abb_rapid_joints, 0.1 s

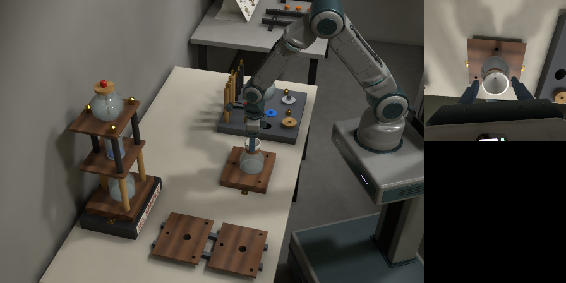R joints 11 32 -12 120 13 29 -12, 462 -157 117, 0 0 -100, -36 -93 0, 72. Torso joints 532. Base. Camera 944 1205 1325, -18 -75 -64, -97 25 -2
MoveAbsJ [11.2,32.4,-12.1,120.0,13.3,28.7,-12.2], vmax, fine, tool0;
g_MoveTo 72.2;
Set_torso [532.5];
Set_base [0.0,0.0,0.0];

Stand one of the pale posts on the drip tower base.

MoveAbsJ [11.5,29.4,-13.2,119.1,12.0,32.4,-12.5], vmax, fine, tool0;
Set_base [-0.1,0.0,0.0];
